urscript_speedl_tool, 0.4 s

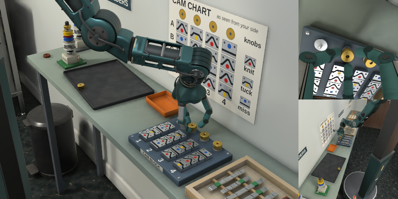R 123 675 1016, 13 99 0, 43 -6 -90, 34, tips 0 -25 153, 21 12 153, -22 13 152. Base. Camera 729, -1 50 87, 100 1 0

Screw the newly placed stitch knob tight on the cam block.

speedl(in_tool([0.002, -0.001, 0.001, -0.02, 0.03, -2.13]), a=5)
rq_move(196)
set_thumb([0.000, 0.000, 0.000])
set_index([0.000, 0.000, 0.000])
set_middle([0.000, 0.000, 0.000])
set_base([0.000, 0.000, 0.000])
